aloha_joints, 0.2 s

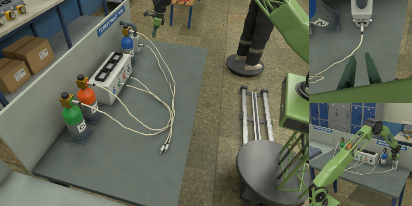R joints 11 49 83 11 38 -44, 1011 -159 135, 20 9 -98, 42 -91 0, 25. Torso joints 663. Base. Camera 428 1042 797, 31 -65 -69, -90 -43 0
[0.196, 0.849, 1.454, 0.199, 0.671, -0.775, 0.24, 0.663, 0.000, 0.000, 0.000]

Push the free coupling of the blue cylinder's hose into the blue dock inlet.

[0.220, 0.782, 1.554, 0.228, 0.681, -0.989, 0.24, 0.663, 0.000, 0.000, 0.001]
